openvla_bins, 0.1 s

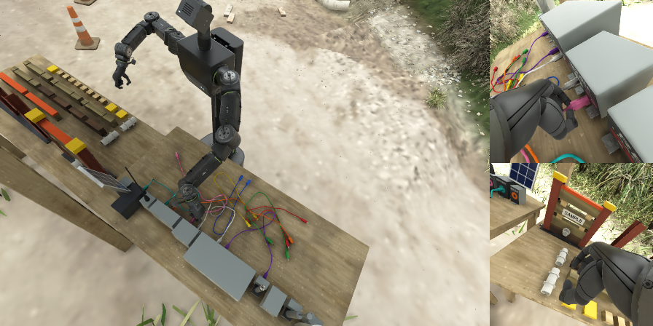R -713 -453 1391, 11 66 75, -63 63 -46, 15, tips 14 20 91, 14 59 92, 6 37 62, -8 34 56, -18 33 50. L -253 277 1156, -35 61 71, -81 -57 9, 0, tips 13 -35 87, 16 -46 92, 6 -38 53, -8 -35 48, -18 -34 44. Base. Camera 1182, 9 -52 -85

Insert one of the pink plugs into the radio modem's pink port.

128 128 128 128 128 128 48 128 128 128 128 128 128 128 128 128 128 128 128 128 128 128 129 127 128 128 128 128 1 128 128 128 128 128 128 128 128 128 128 128 128 128 128 128 128 128 128
